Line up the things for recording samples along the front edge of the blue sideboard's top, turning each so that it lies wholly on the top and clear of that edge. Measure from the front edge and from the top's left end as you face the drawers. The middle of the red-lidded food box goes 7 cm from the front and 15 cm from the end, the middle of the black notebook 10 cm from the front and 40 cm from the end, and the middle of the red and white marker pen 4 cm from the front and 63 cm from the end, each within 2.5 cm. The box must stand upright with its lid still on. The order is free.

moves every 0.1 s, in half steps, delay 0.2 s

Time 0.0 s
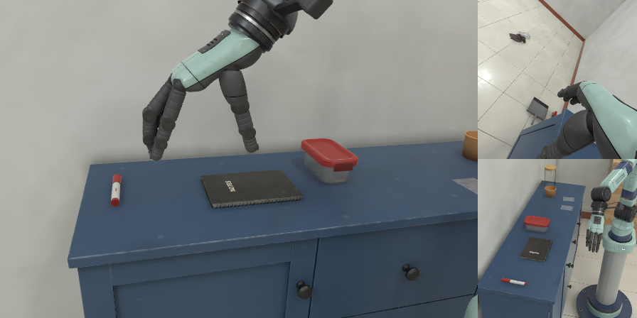C522 R492544358500600500403500475096t515488623i521606624m504606625r487607622l472604602e608466350

hold
Rt500499499i500502499
Rt500492497i500509496m500505498r500503499
Rt499485492i500518490m500514492r500509495l499505497
Rt500480487i500521486m500516489r500516490l499511492
Rt500483487i500517488m500515488r500517488l498518484
Rt500491492i500510490m500509492r500511491l499513487
Rt500495495i500505494m500508493r500507494
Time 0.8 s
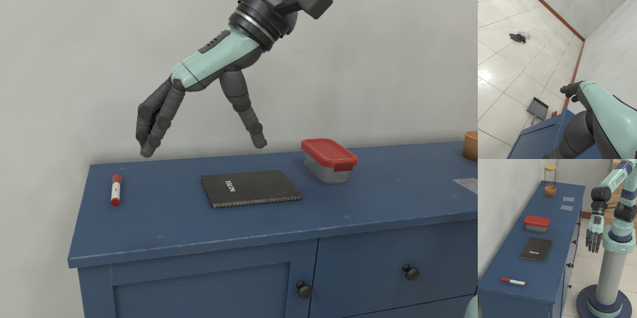C522 R492544358500600500403500475096t515472614i521623615m504620617r487619615l471612597e608466350

Rt500498497m500505496r500506495l499504495
Rl499504496
R500504508500504500500
R502510520500508500500l499503496
R505520542499518498500
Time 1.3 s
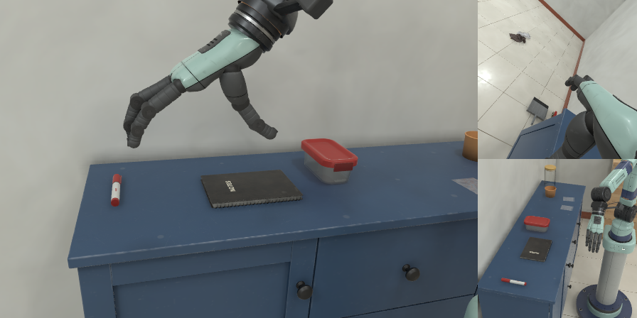C522 R492544358499600500403499475096t515464606i521630607m504630608r487631605l470623586e608466350

R506530565499528498500l500501499
R508538586499536496500
R508544600499542498500
R510548606499544496500
R511550610499546496500
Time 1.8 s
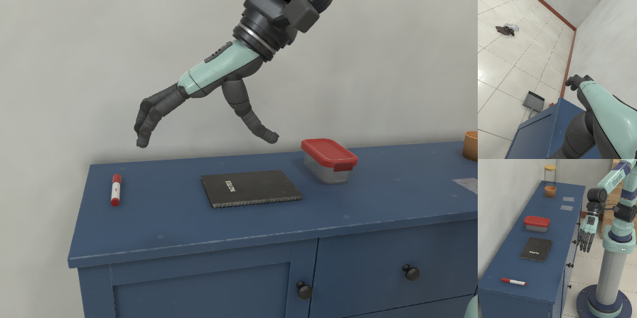C522 R493549370501600499400501493096t515463606i521630607m504630608r487631605l469625583e606466351

R512550612499546496500
R512550612497548499500
R511550610497548499500
R511550610499546498500
R510550610499546498500
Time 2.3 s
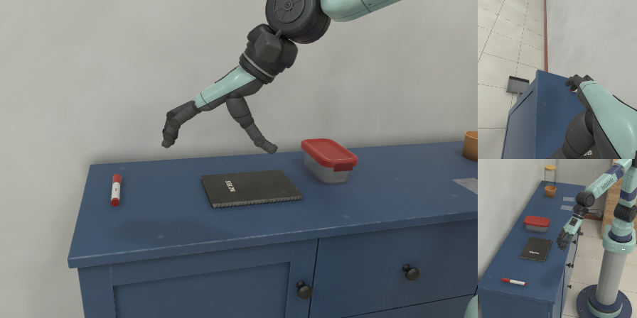C522 R495560394502600496404503528096t515463606i521630607m504630608r487631605l469625583e598467353

R510548610499546498500
R510548610497546499500
R511548610497546499500
R511550610497546499500
R511550610497546499500
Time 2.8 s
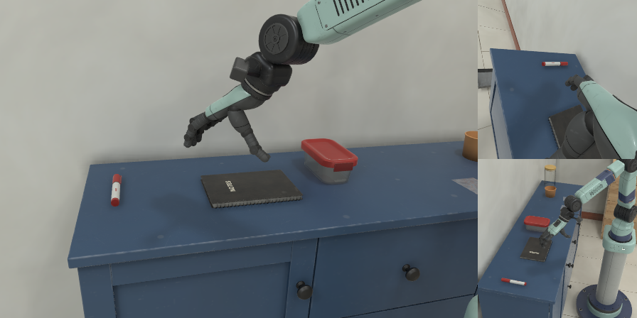C522 R497571418502600493420506560096t515463606i521630607m504630608r487631605l469625583e584471357

R511550610498546501500
R511550610498548501500
R510554599498548501500
R508560586498546501500
R507564563498544501500
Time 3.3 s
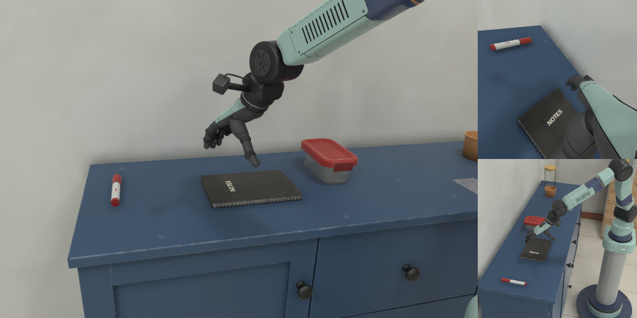C522 R500582442499600490446508584096t515463606i521630607m504630608r487631605l469625583e567480363

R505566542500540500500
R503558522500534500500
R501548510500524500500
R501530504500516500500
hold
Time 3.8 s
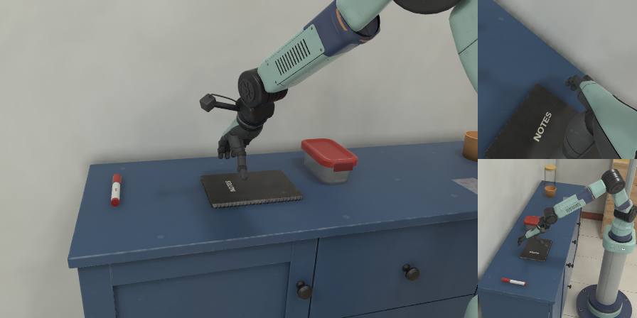C522 R501596454496599489475509596096t515463606i521630607m504630608r487631605l469625583e553492364

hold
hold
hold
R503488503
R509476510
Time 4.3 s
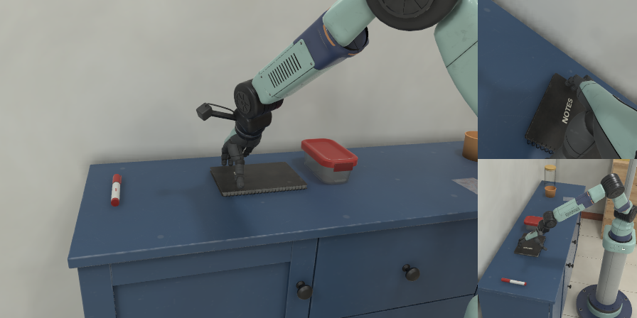C522 R501599454495599489479509597096t515463606i521630607m504630608r487631605l469625583e551493363

R527474531
R544484553
R557500568
R557510568
R541522550
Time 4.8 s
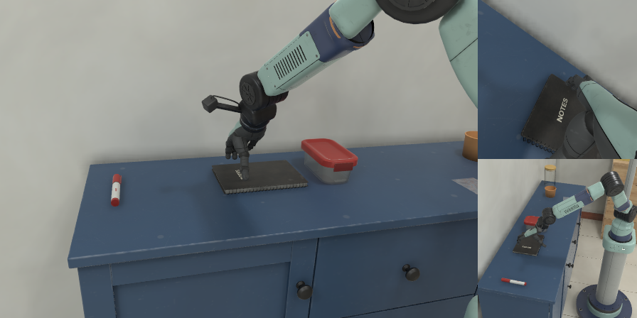C522 R506595460495599489479509597096t515463606i521630607m504630608r487631605l469625583e555491369

R524528528
R507522510
R503512503
hold
hold
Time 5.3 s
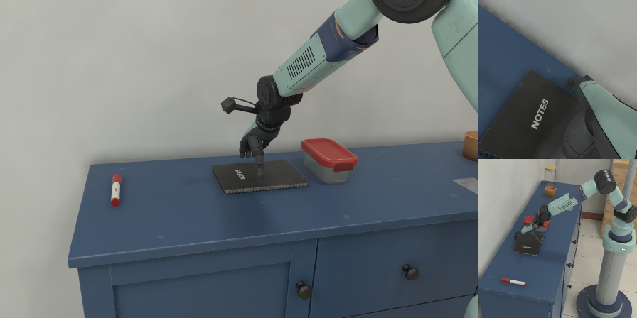C522 R513599469495599489479509597096t515463606i521630607m504630608r487631605l469625583e556492375

hold
R504500505
R508500512
R510500518
R510498518
hold
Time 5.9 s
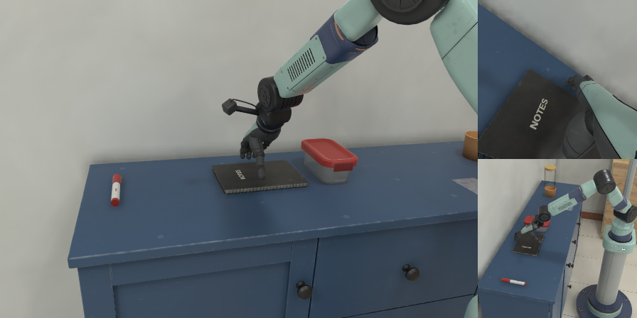C522 R513599470495599490479509597096t515463606i521630607m504630608r487631605l469625583e556492377

hold
R501500502
hold
hold
hold
R500504500
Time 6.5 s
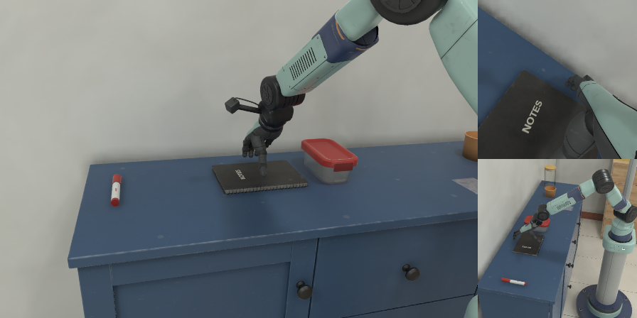C522 R514599472495599490479509597096t515463606i521630607m504630608r487631605l469625583e557493378

R501510497
R501514497
R501514497
R500512500
R499512498
R500514500
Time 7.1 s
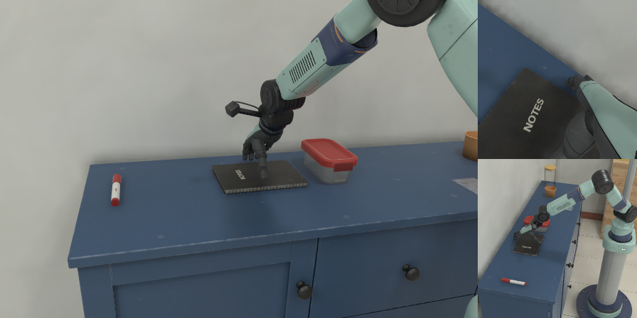C522 R515602472495599490479509597096t515463606i521630607m504630608r487631605l469625583e556493379

R501514497
R502514499
R500514500
R500500500
hold
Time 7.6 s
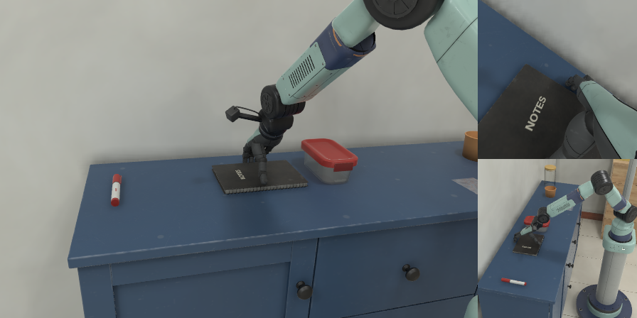C522 R515604472495599490479509597096t515463606i521630607m504630607r487631605l469625583e556494379

hold
hold
hold
hold
R499500498
R501498491
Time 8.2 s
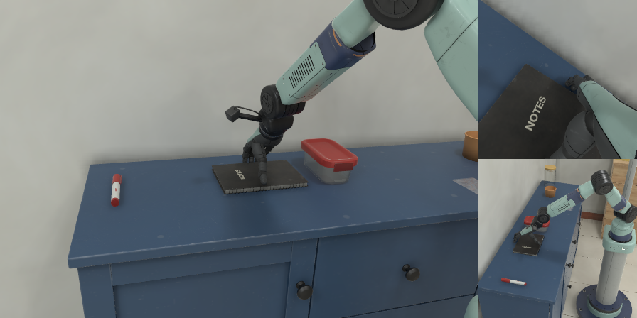C522 R515604471495599490479509597096t515463606i521630607m504631608r487631605l469625583e556494379

R503494482
R507494468
R507496456
R507498437
R510500424
R511500415
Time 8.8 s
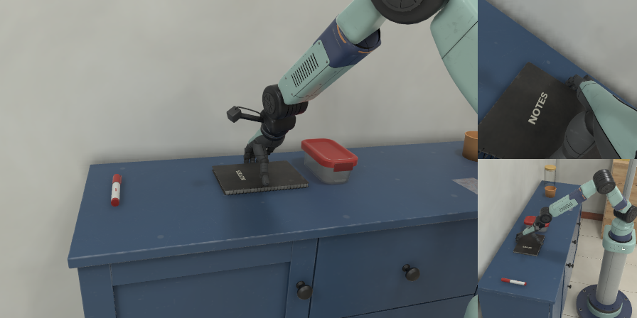C522 R516603465495599490479509597096t515463606i521630607m504631608r487631604l469625583e557491374

R512500412r500499500
R512500410
R512500410m500499501
R512500417500502500500
R511500427
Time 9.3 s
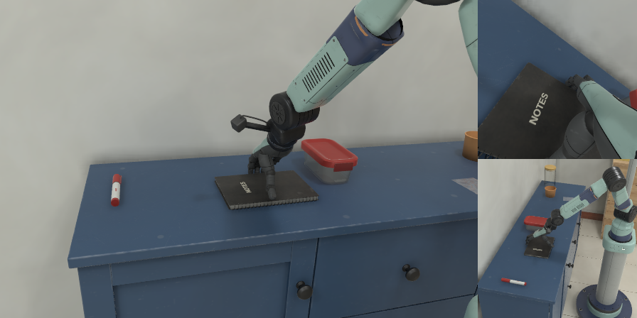C522 R518603447495599490479509597096t515463606i521630607m504631608r487631604l469625583e559485359

R507500443m501498501
R504500459
R501500477r501499501
hold
R501500497m500499500
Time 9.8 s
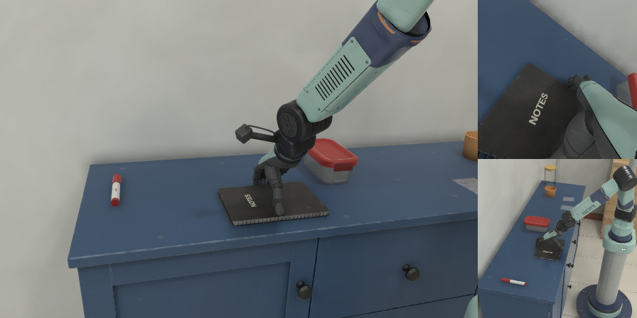C522 R520603433495599490480509598096t515463606i521630607m504630608r487631604l469625583e561483349

hold
Rr499500500
hold
R499498503m499500500
R497488509m499501500
R497474516
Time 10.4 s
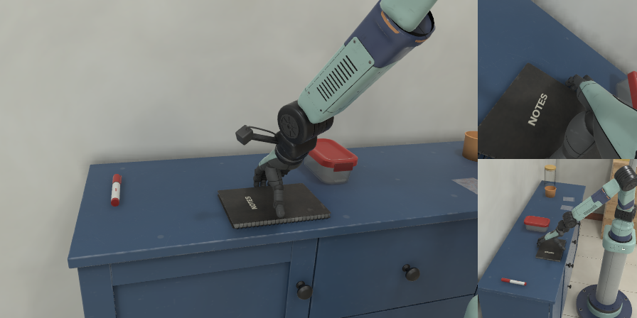C522 R520603432495599490480509598096t515463606i521630607m504630608r487630605l469625583e561483349

R496444514
R498414507
R501386504500498500500
R506378506500494500500t500504504i500493505m500494505r500494505l502495506
R519398521500480500500t500512510i500487510m500487510r500488510l503490511
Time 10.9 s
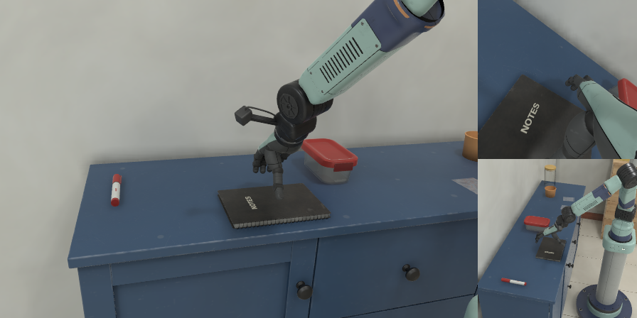C522 R520590435495599490480509598096t515463606i521630607m504631608r487630605l469625583e567479346

R534430535501466497500i500488510m500487510r500488510l502489511
R547464548501456497500t500510507i500490508m500489508r500490508l501495505
R547484550502454499500t500506504i500495504m500495504l500496504
R548496552502454499500t500505502i500497502m500497502
R548500552504454501500t500499500i500496501r500499500
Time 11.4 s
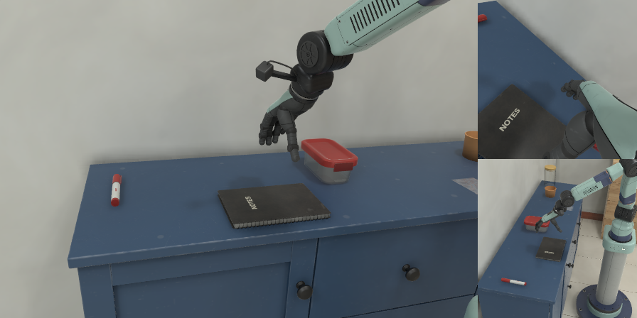C522 R527575442498599490457509590096t515477617i521615619m504615620r487616617l472615595e584471354

R546500553504452501500t500505501i500491503m500495501
R548500552504452501500t500497499i500501500m501500500
R547500550503452501500t500503501i500502500m501500500
R549500550503452501500t500499499i500504498m500502499
R549500550503452503500t500501500i500501499
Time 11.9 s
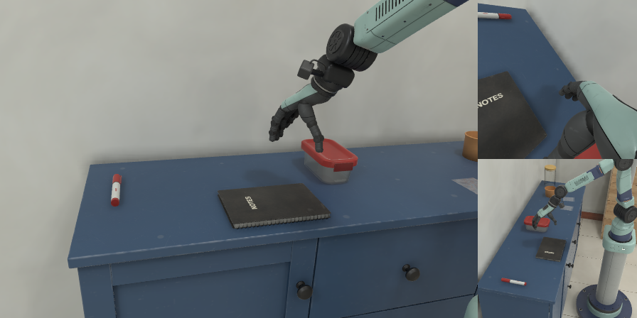C522 R537574453502600493429506570096t515479618i521613620m504613621r487615617l472612597e594470368

R550500551503452503500
R550500551503452503500
R548502552503452501500
R547502550504454501500
R547502550503454501500
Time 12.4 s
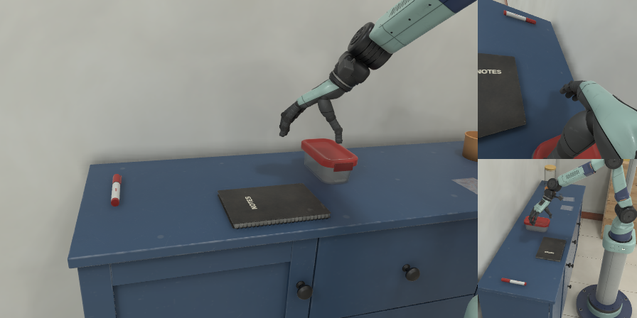C522 R548574465502600496408504540096t515480618i521613619m504614620r487615617l472612597e598473382

R549500550503454503500
R549502550501454504500
R545506544503454503500
R538514540503454501500
R528522529501456502500
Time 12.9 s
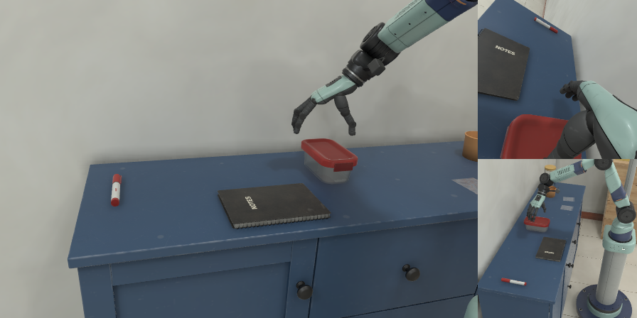C522 R558575476501600499400501505096t515480618i521613619m504614620r487615617l472612597e601479396

R519528519501460502500
R511528509501470502500
R506524505501480502500
R501514502
R498508501500494500500
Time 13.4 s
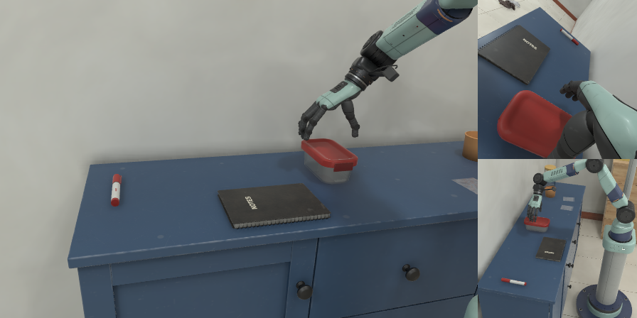C522 R562580480500600500402500478096t515480618i521613619m504614620r487615617l472612597e602486406

R500500500500498500500
R500500500
hold
R500502500
R501510497
R503522495500498500500
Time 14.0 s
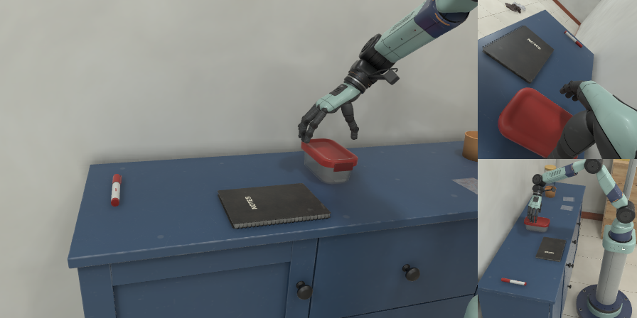C522 R562581480500600500403500476096t515480618i521613619m504614620r487615617l472612597e602487407

R503538495
R501548497t500503503i500496503m500496503r500495503l500496503
R502548499
R500538500t500504503m500496503l500496503
R500522500t501508502i500495502m500497501
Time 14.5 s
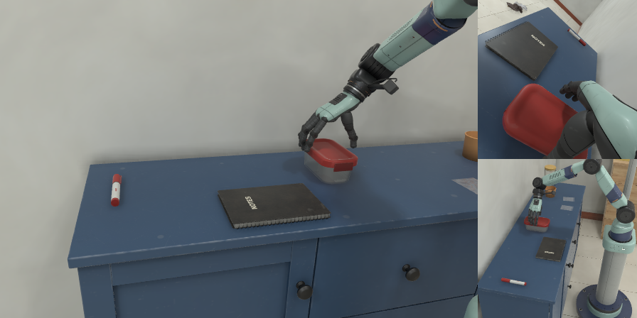C522 R562588480500600500403500475096t515482620i521611622m504611623r487611619l472609599e602489410

Rt501502500i500499500m500499500
hold
Rt500502501m500496502r500495502l500494504
Rt500503502m500496502
Ri500501500
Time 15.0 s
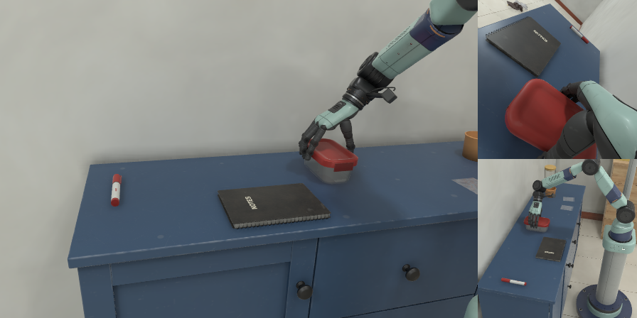C522 R562591480500600500403500475096t515486622i521609622m504608624r487609620l472606601e602490411

Rm500494500r500494500l500497502
Rt500499499l500501500
Rm500495500r500495500
Rt499507502i500495501m500500501r500499500l501500500
Rt500515504i500491503m500498501r500498501l500503498
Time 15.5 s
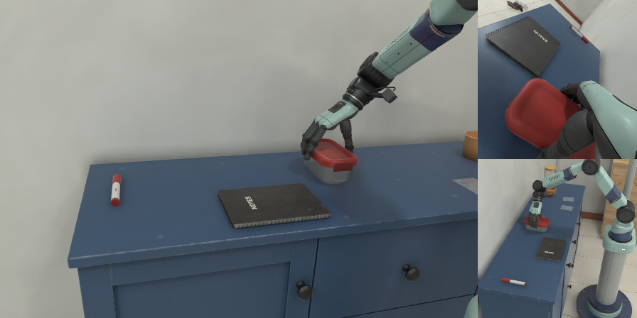C522 R562591480500600500403500475096t516486622i521610622m504601625r487601621l472602604e602490411

Rt500524505i500488504m500496501l500502499
Rt500524504i500490503m500494500r500495501l500499501
Rt500525504i500486504m500491500r500496501l500498501
Rl500499500
Rl500502499
Rl500504498
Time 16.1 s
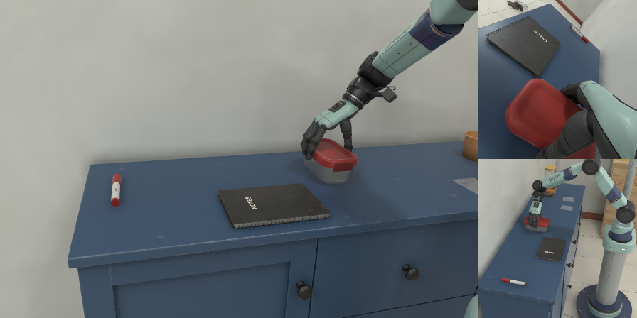C522 R562591480500600500403500475096t515491624i521606624m504601626r487602622l472601604e601490411

hold
hold
R500488500i499486504l500499501
R495472497500502500500e493488485
R476458483501510502500
R449458466500522500500
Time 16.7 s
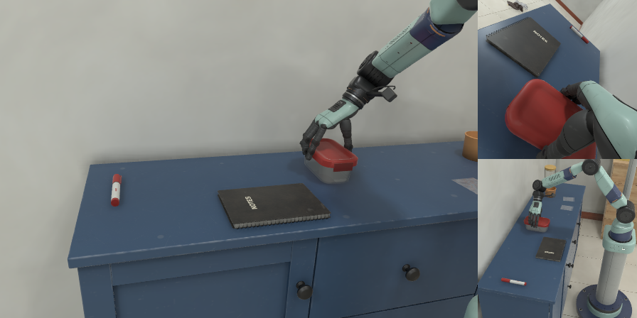C522 R562589480500600500403500475096t515491624i521607624m504601626r487601622l472604603e601489410

R422468445500534500500
R406484435500542500500
R397494427501544502500
R395498426500546500500
R395498426502546499500
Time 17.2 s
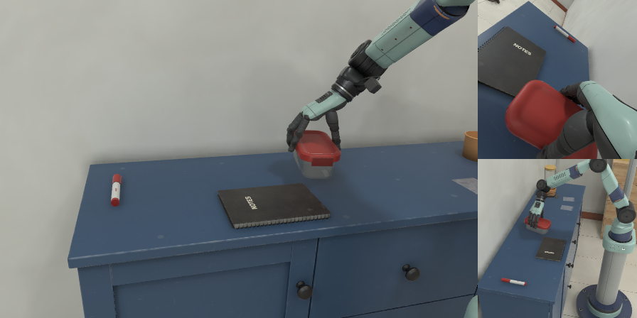C522 R547583468500600500400500499096t515491624i521607624m504601626r487601622l472604603e597480396

R393498427502546499500
R395498426502546499500
R393498427500546500500
R395498426500546500500
R393498427500546500500
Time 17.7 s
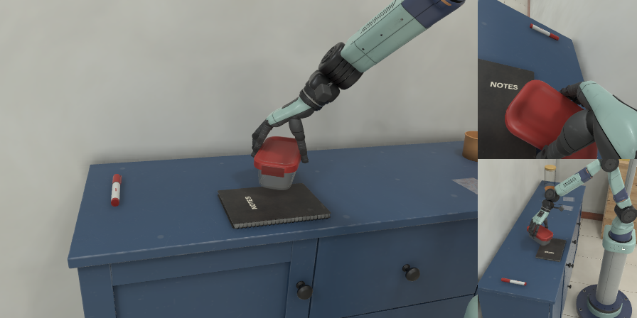C522 R524583452501600500406501534096t515491624i521607624m504601626r487601622l472604603e590475381

R394500424500548500500e431504419
R393500427502548499500e422512411
R393500427502548499500e414520401
R392498425503546501500e406532389
R392496425501546502500e400548374
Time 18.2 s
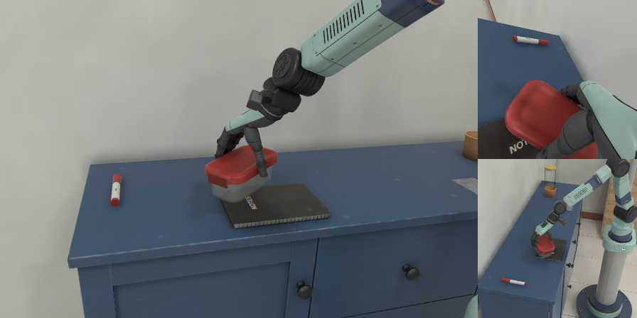C522 R501584436501600500424501565096t515491624i521607624m504601626r487601622l472604603e575476363

R392496423501548502500e399566364
R392496423500548500500
R391496421502548499500
R394498424502546499500
R402504428503542501500
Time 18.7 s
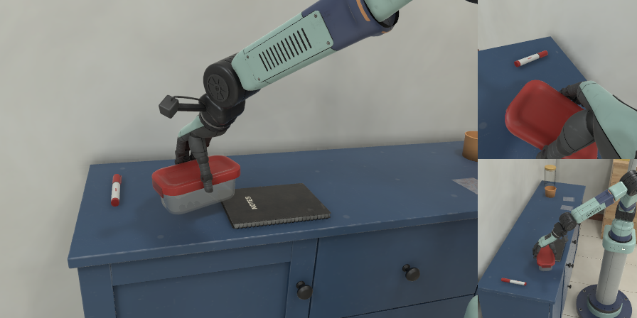C522 R477583419500600499451501587096t515491624i521607624m504601626r487601622l472604603e554490335

R426524446501532502500t500524504m501491500r501496501l500501500
R454540466501520502500
R479544486500510500500
R492534496r501497500l500498501
R498518501
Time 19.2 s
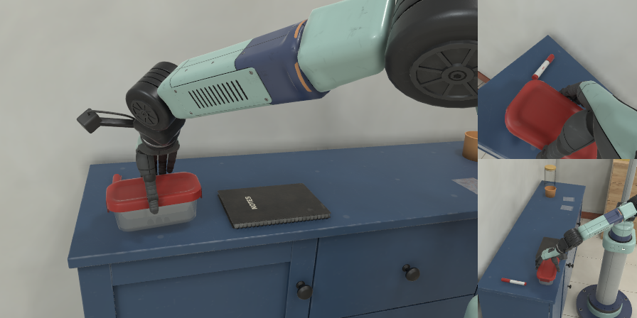C522 R463588409500600500472500596096t515490624i521607624m504601626r487601622l472603603e542507323

R501508502l500498501
Ri499485504r501496501l500498501
hold
hold
hold
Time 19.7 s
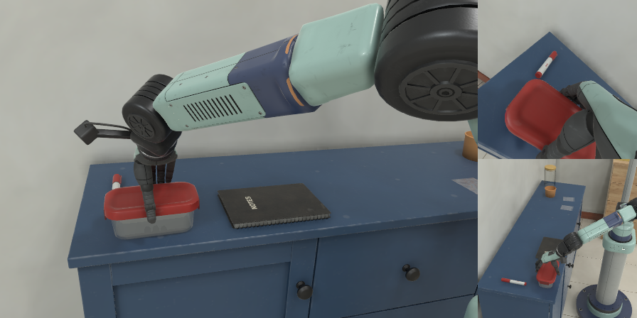C522 R462591409500600500473500596096t515489624i520606624m504601626r488601622l473599605e541508323

Rt499513503i500493502m500496500r500499500
Rt500501500i500501500m500501500r500501500
Rt500498499i500502499m500502500r500502500l500502499
Rt500496498i500504498m500505500r500503500l500504498
Rt500492496i500507496m500511496r500511496l500507496
Rt499492495i500510494l499511493
Rt499496496i501511493m500507496r500508496
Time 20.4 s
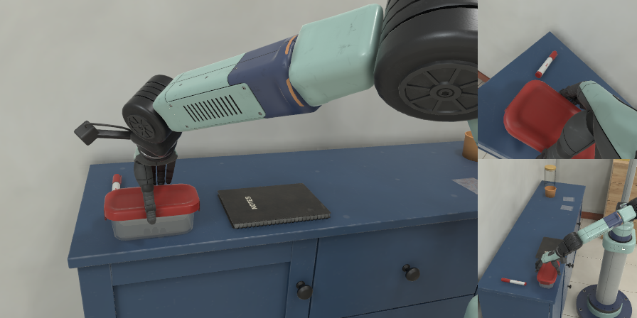C522 R462591409500600500473500596096t516485622i520608623m504604626r488604622l473601604e541508323

Rt502500500i501505497
R500494500t499502501i501499499
R500482500t501501501i500496502r500501500
R500462500t501500500
R500444500t500501500
